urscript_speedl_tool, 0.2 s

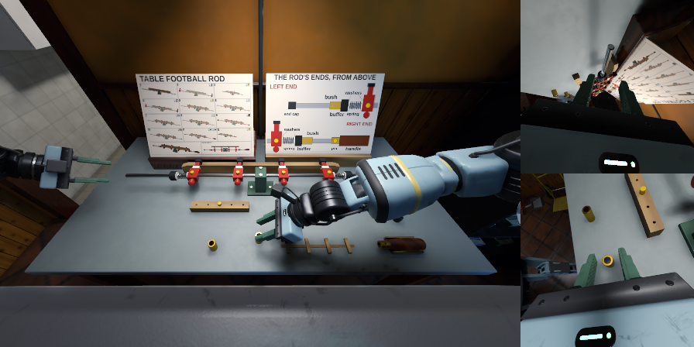R 2 464 225, -71 71 2, 6 3 100, 40. L -484 387 379, 71 57 42, 0 -59 81, 44. Base. Head 0 46. Camera 1428, 0 72 69, 100 0 0

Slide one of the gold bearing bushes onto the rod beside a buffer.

speedl(in_tool([0.012, -0.018, 0.031, 0.02, 0.01, -0.30]), a=5) # right
rq_move(163) # right
speedl(in_tool([0.000, 0.000, 0.000, 0.00, 0.00, 0.00]), a=5) # left
rq_move(153) # left
set_base([0.000, 0.000, 0.00])
set_head([0.00, 0.00])
